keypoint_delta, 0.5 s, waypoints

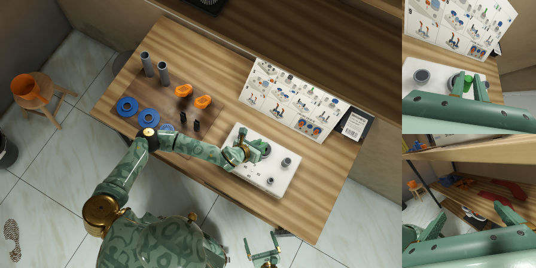R 254 1564 17, -20 37 90, 97 -5 24, 110. L 240 1286 366, 68 59 43, 71 -38 -59, 20. Base. Camera 2266, 0 95 30, 100 0 0

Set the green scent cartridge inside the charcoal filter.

R500500500 L499519502507485500542461485 B500500500
